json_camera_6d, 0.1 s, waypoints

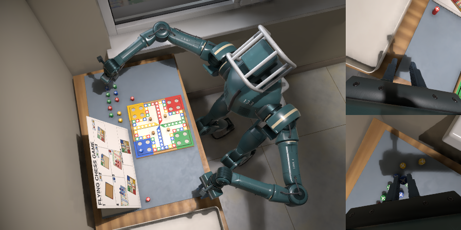R -355 -198 1713, -28 19 94, 55 -77 32, 19. L 132 361 1438, -38 52 77, -43 -83 35, 32. Base. Camera 1576, -2 -40 -92
{"right": {"position": [-0.355, -0.198, 1.713], "rotation": [-0.789, -0.604, -0.111, 0.549, -0.774, 0.315], "gripper": 0.019}, "left": {"position": [0.132, 0.361, 1.438], "rotation": [-0.819, 0.199, -0.538, -0.433, -0.829, 0.353], "gripper": 0.032}, "base": [0.000, 0.000, 0.000]}

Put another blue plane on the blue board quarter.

{"right": {"position": [-0.329, -0.159, 1.696], "rotation": [-0.914, -0.344, -0.214, 0.247, -0.892, 0.379], "gripper": 0.000}, "left": {"position": [0.132, 0.361, 1.439], "rotation": [-0.819, 0.199, -0.538, -0.433, -0.829, 0.353], "gripper": 0.032}, "base": [0.000, 0.000, -0.001]}
